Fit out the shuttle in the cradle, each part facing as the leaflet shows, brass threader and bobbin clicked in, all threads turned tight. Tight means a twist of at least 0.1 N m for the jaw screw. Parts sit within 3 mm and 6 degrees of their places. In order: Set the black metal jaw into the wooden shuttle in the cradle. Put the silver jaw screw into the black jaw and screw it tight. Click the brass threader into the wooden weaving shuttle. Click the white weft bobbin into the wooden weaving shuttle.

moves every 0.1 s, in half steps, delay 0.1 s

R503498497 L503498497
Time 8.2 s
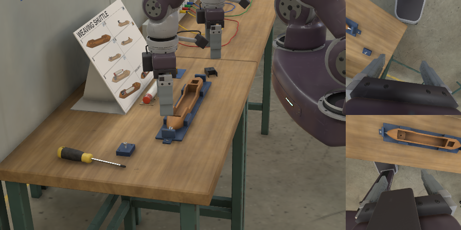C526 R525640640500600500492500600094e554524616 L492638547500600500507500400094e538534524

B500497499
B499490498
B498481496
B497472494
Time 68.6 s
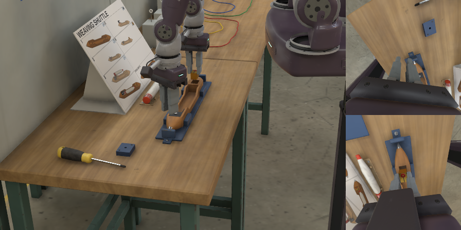C526 R513680702500600500597500474021e530556697 L493669604500600500434500575018e525549598

R503500500
hold
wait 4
R503500500
R504502501499502501500
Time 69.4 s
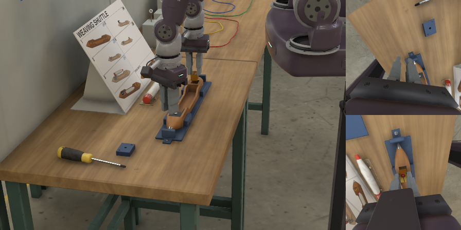C526 R513681702500600500597500474021e530556697 L493669604500600500434500575018e525549598

R504504501
R504504501
R503504500
R501504499
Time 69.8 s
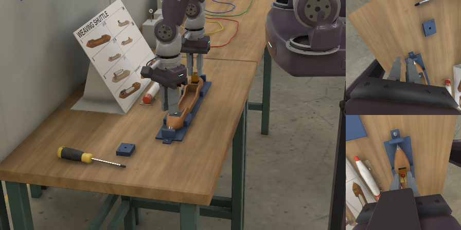C526 R514682703500600500596500473021e530557698 L493669604500600500434500575018e525549598

R501504499
R501504499
R501506499
R501506499
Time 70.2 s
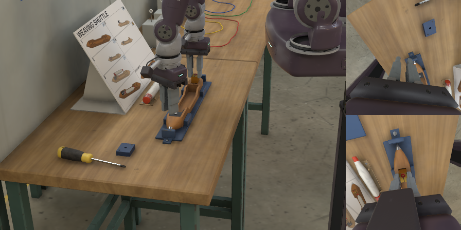C526 R514684702500600500596500473021e529559698 L493669604500600500434500575018e525549598

R501498499
hold
hold
hold
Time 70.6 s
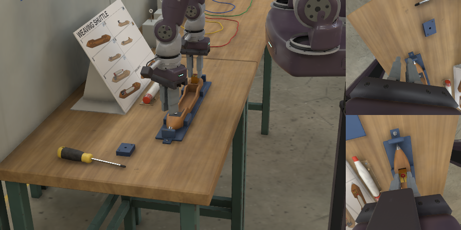C526 R514684702500600500596500473021e529559698 L493669604500600500434500575018e525549598

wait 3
R501496501
hold
hold
R500500500
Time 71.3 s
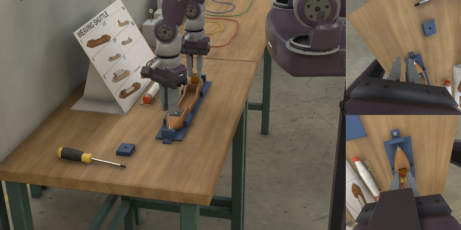C526 R513683703500600500596500473021e529558698 L493669604500600500434500575018e525549598

R500502500
R503504500
R503506500
R501508499
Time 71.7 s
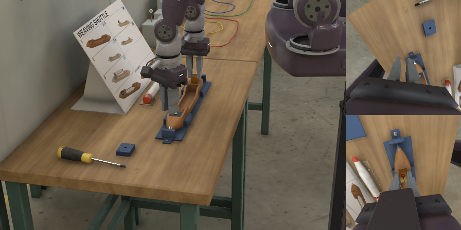C526 R513684703500600500596500474021e529559699 L493669604500600500434500575018e525549598

R501508499
R503508500
R503508500
R501506499
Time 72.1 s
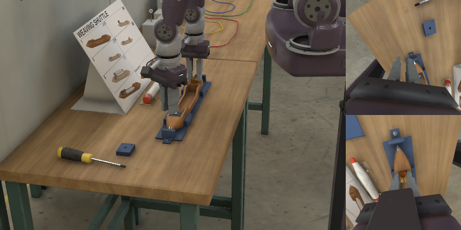C526 R513687703500600500596500474021e528561699 L493669604500600500434500575018e525549598

hold
hold
hold
R503502500
R503508500
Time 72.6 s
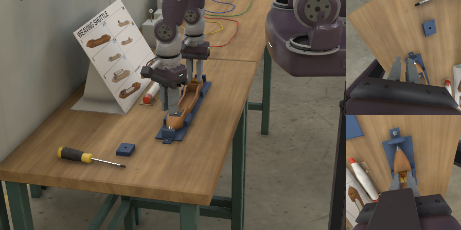C526 R513687703500600500596500474021e528562699 L493669604500600500434500575018e525549598

R501510499
R501514499
R501516499
R501516499
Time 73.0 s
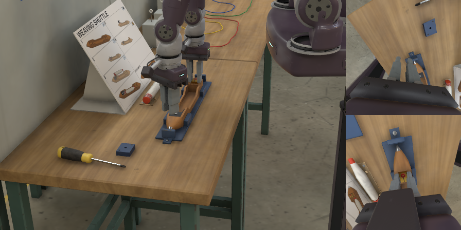C526 R513688703499600500596501473021e527563699 L494669603500600500434499575018e525549598

hold
hold
R503510500
R503504500
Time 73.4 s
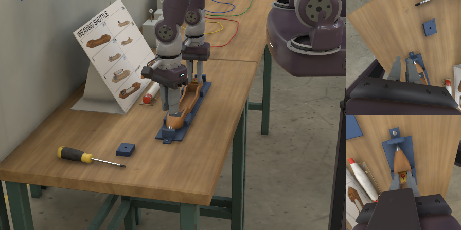C526 R513688703499600500596501473021e527563699 L494669603500600500434499575018e525550598

R501500499
R501496499
hold
hold
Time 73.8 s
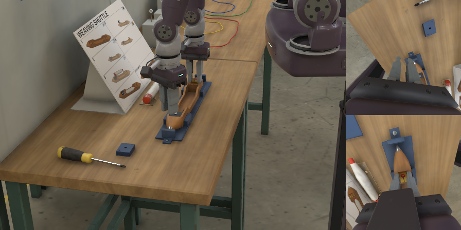C526 R513688703500600500596500474021e527563699 L493669604500600500434500575018e525549598

hold
hold
hold
hold
R501500499500500500510
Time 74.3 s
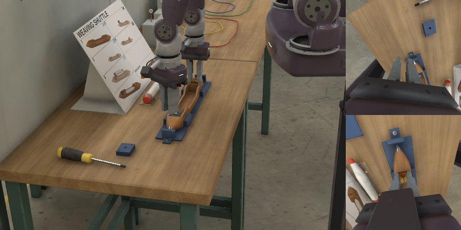C526 R513688703500600500596500473021e527563699 L493669604500600500434500575018e525549598

R501500499500500500508
hold
R503498500
hold
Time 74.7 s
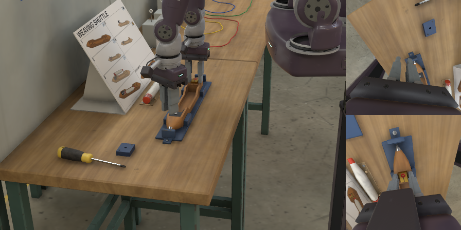C526 R513688703500600500596500474029e527563699 L493669604500600500434500575018e525549598

hold
hold
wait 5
R497478500
R490460499500500500504
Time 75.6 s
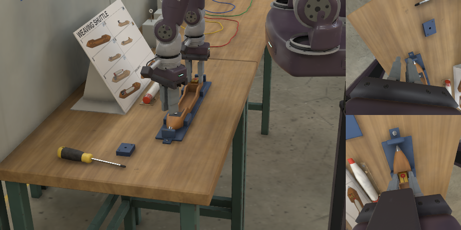C526 R513688703500600500596500473029e527563699 L493669604500600500434500575018e525549598

R469458495
R443468489500500500507
R415484487
R399496483500500500505
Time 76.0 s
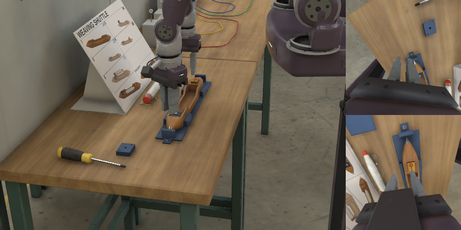C526 R504680701499600500596501473038e528557697 L494668604500600500434500575018e525549598

R398502484
R408504485500498500500
R433516488
R457526492
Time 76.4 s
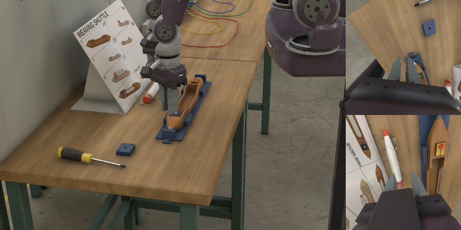C526 R482681698501600500597499474043e521564693 L493669604500600500434500575018e525549598

R479530496
R494528497
R500518500
hold
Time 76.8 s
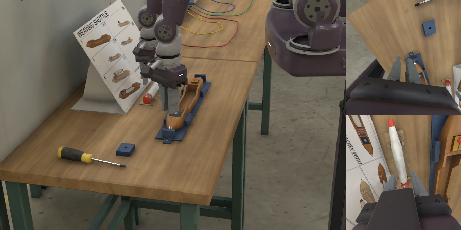C526 R478687697501600500597499474043e517572692 L493669604500600500434500575018e525549598

R503500500
hold
hold
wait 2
R499518499500500500497
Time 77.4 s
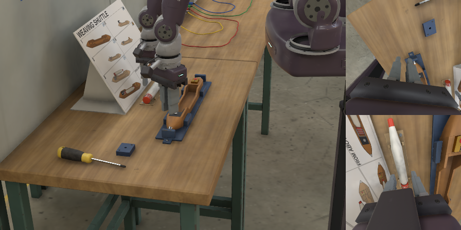C526 R478688697500600500597500474043e517573692 L493669604500600500434500575018e525549598

R494534497503500500494
R496530499
R500518500
R501510501
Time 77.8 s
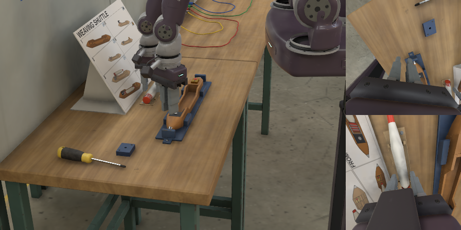C526 R477693697501600501597500474037e516578691 L493669604500600500434500575018e525549598

R503504500
hold
R501498499499500501463
hold
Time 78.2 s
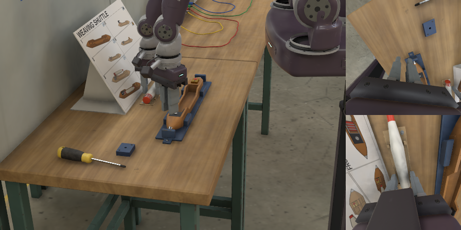C526 R477695697500600501597500474037e515580691 L493669604500600500434500575018e525549598

R503498500500500500500
hold
hold
hold
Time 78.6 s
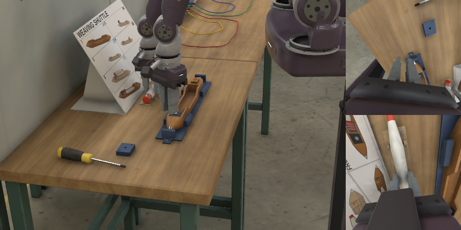C526 R477695697500600501597500474026e515580692 L493669604500600500434500575018e525549598

R501476499
R503450497
R510432490
R520424477
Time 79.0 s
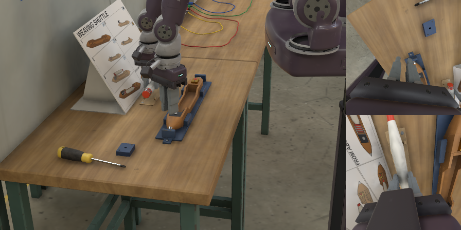C526 R477688697500600501597501474026e516575691 L493669604500600500434500575018e525549598

R538438453
R553460429
R563478416
R567492412
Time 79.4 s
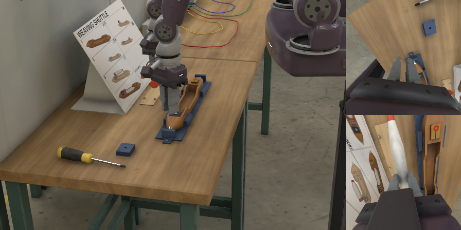C526 R486677685499600501597501474026e522561685 L493669604500600500434500575018e525549598

R567498414
R563502422
R550512437
R535522456
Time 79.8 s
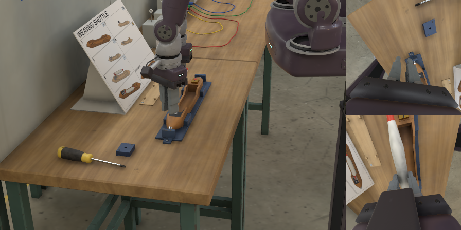C526 R499677667500600501597501474026e527556673 L493669603500600500434500575018e525549598

R520524477
R508522491
R504514499
R501506501
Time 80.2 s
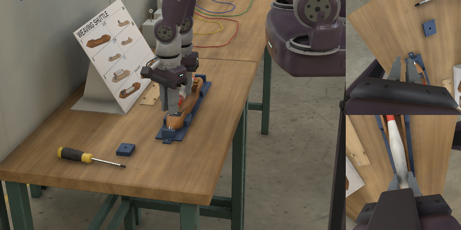C526 R502682663500600501597500474026e527560668 L493669603500600500434500575018e525549598

R501502501
R503500500
R503500500
hold
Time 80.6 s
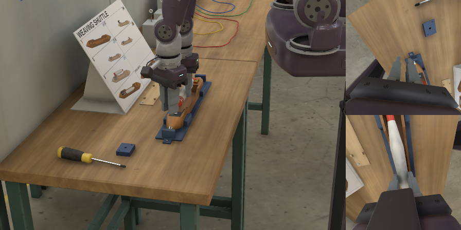C526 R502683663500600500597500474026e527561668 L493669603500600500434499575018e525549598

hold
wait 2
R501504499
R501510499
R501512499
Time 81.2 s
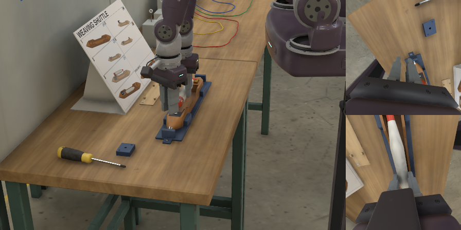C526 R502684663500600500597500474026e526561668 L493669603500600500434500575018e525549598

R501512499
R503514500
R503516500
R503516500
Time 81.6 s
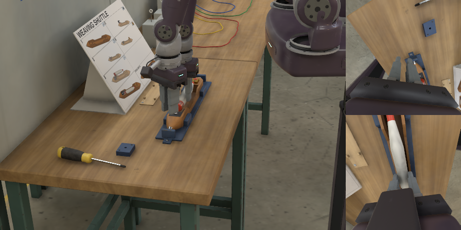C526 R502687662500600500597500474026e525564667 L493669603500600500434500575018e525549598

R503516500
R501514501
R501512501
R503510500
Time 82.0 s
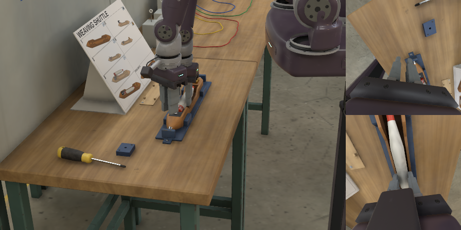C526 R502691662500600500597500474026e524568667 L493669603500600500434499575018e525549598

R503510500
R503510500
R501512501
R501514501
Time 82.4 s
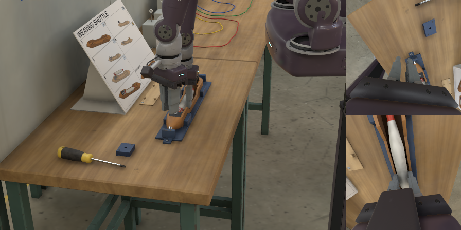C526 R502693662499600500597501474026e523569667 L494668604500600500434499575018e525549598

R501516501
hold
hold
R501510501
R501504501
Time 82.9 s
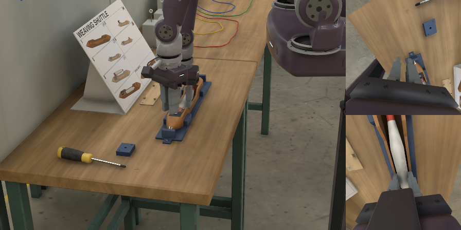C526 R502693662499600500597501474026e523570667 L494669603500600500434499575018e525550598

R501500501
R501496501
hold
hold
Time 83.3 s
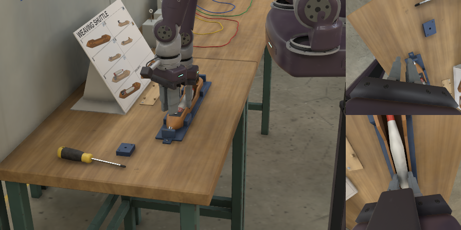C526 R502693662500600500597500474026e523569667 L493669603500600500434500575018e525550598

hold
R503496500
hold
hold
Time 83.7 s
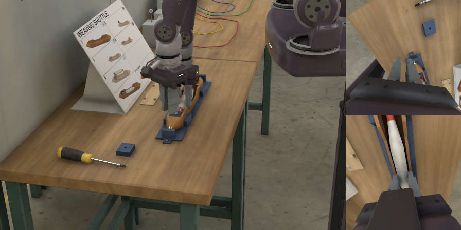C526 R502692662500600500597500474026e523569667 L493669603500600500434499575018e525549598

hold
R503500500500502500510
R503498500500502500508
hold
hold
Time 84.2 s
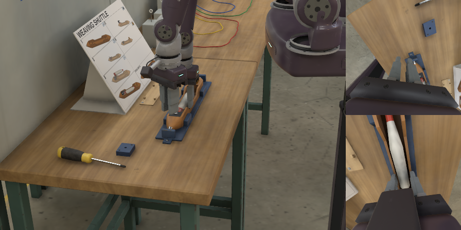C526 R502692662500600500596500473035e524569667 L493669603500600500434500575018e525549598

hold
hold
R501498501500500500466
hold
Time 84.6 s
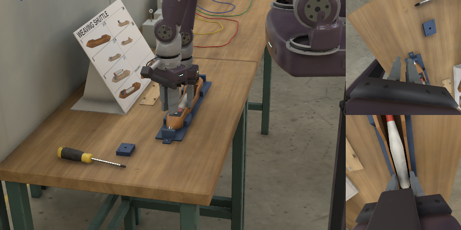C526 R502692662500600500596500473027e524569667 L493669603500600500434500575018e525549598

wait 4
R501500499
R501504499
R503512500499498501500
R503520500
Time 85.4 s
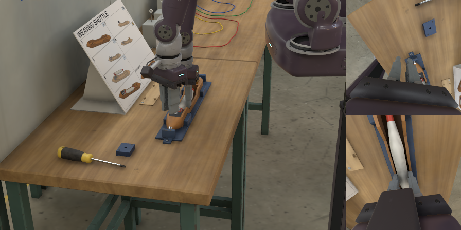C526 R502692662500600500596500473027e523569667 L493668603500600500434499575018e525549598

R503524500
hold
R503526500
R503524500
